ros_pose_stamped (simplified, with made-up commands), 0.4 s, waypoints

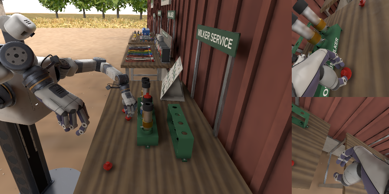R 504 -305 334, -1 -1 -100, 100 0 -1, 24, tips 15 27 124, 24 66 125, 6 67 125, -10 40 66, -21 39 59. L 473 267 48, 0 0 -100, -71 70 0, 28, tips 15 -25 124, 23 -68 125, 6 -69 126, -10 -41 66, -21 -39 59. Base. Camera 797 -680 641, -20 88 -43, 97 22 1
right_pose: {position: {x: 0.5036, y: -0.3051, z: 0.3340}, orientation: {x: -0.706, y: -0.708, z: 0.006, w: 0.001}}
right_gripper: {position: 0.0244}
right_thumb: {thumb_x: 0.0149, thumb_y: 0.0271, thumb_z: 0.1245}
right_index: {index_x: 0.0241, index_y: 0.0663, index_z: 0.1250}
right_middle: {middle_x: 0.0062, middle_y: 0.0666, middle_z: 0.1249}
right_ring: {ring_x: -0.0095, ring_y: 0.0404, ring_z: 0.0658}
right_little: {little_x: -0.0211, little_y: 0.0391, little_z: 0.0593}
left_pose: {position: {x: 0.4729, y: 0.2667, z: 0.0477}, orientation: {x: 0.384, y: -0.923, z: 0.001, w: 0.001}}
left_gripper: {position: 0.0284}
left_thumb: {thumb_x: 0.0147, thumb_y: -0.0251, thumb_z: 0.1240}
left_index: {index_x: 0.0235, index_y: -0.0684, index_z: 0.1252}
left_middle: {middle_x: 0.0061, middle_y: -0.0687, middle_z: 0.1255}
left_ring: {ring_x: -0.0097, ring_y: -0.0406, ring_z: 0.0664}
left_little: {little_x: -0.0210, little_y: -0.0394, little_z: 0.0592}
base: {forward: 0.0000, left: 0.0000, turn_left: 0.000}

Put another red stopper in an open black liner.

right_pose: {position: {x: 0.5038, y: -0.3050, z: 0.3338}, orientation: {x: -0.706, y: -0.708, z: 0.006, w: 0.001}}
right_thumb: {thumb_x: 0.0144, thumb_y: 0.0267, thumb_z: 0.1245}
right_index: {index_x: 0.0241, index_y: 0.0673, index_z: 0.1258}
right_middle: {middle_x: 0.0062, middle_y: 0.0667, middle_z: 0.1248}
right_ring: {ring_x: -0.0096, ring_y: 0.0404, ring_z: 0.0659}
right_little: {little_x: -0.0209, little_y: 0.0391, little_z: 0.0594}
left_pose: {position: {x: 0.4729, y: 0.2666, z: 0.0374}, orientation: {x: 0.385, y: -0.923, z: 0.001, w: 0.001}}
left_thumb: {thumb_x: 0.0145, thumb_y: -0.0251, thumb_z: 0.1239}
left_index: {index_x: 0.0234, index_y: -0.0685, index_z: 0.1252}
left_middle: {middle_x: 0.0060, middle_y: -0.0688, middle_z: 0.1255}
left_ring: {ring_x: -0.0097, ring_y: -0.0406, ring_z: 0.0665}
left_little: {little_x: -0.0208, little_y: -0.0393, little_z: 0.0592}
